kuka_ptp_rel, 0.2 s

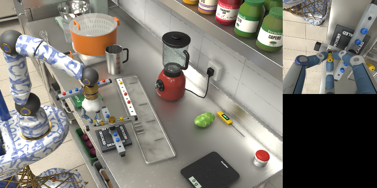R joints 24 -2 -17 119 -1 63 -21, 303 -220 153, -1 0 -100, 94 -35 -1, 12, tips 0 -13 146, 12 8 146, -12 7 146. Torso joints 522. Base. Camera 27 -1113 1107, 38 65 -65, 87 -49 2

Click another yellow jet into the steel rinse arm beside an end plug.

PTP_REL {A1 0.03, A2 0.14, A3 -0.03, A4 0.29, A5 0.04, A6 -0.41, A7 -0.08}
GRIP(0.0)
